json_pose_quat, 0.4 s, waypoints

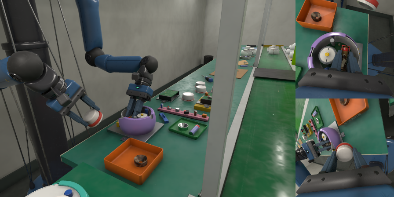R 352 -96 123, 20 58 -79, -16 -78 -61, 49. L 395 74 60, 0 -62 -79, -100 1 0, 22. Base. Camera 798 -455 383, -49 79 -36, 85 52 -2
{"right": {"position": [0.352, -0.096, 0.123], "rotation": [0.317, -0.940, 0.108, -0.071], "gripper": 0.049}, "left": {"position": [0.395, 0.074, 0.060], "rotation": [0.230, 0.666, -0.671, 0.230], "gripper": 0.022}, "base": [0.000, 0.000, 0.000]}

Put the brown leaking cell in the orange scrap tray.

{"right": {"gripper": 0.041}, "left": {"gripper": 0.000}}
